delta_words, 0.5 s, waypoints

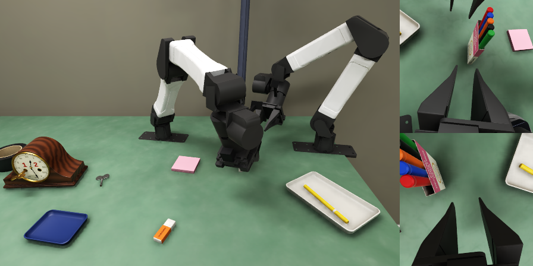R 122 376 570, 32 93 19, 82 -17 -54, 40. L 180 351 703, -43 67 -60, -83 -4 56, 28. Camera 464, -2 46 89, 100 5 0

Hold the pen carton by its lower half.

R left 40 down 30 away 27 tipaway 14 cw 3 tipleft 3 L right 9 up 29 away 9 tipnear 8 ccw 1 tipleft 7
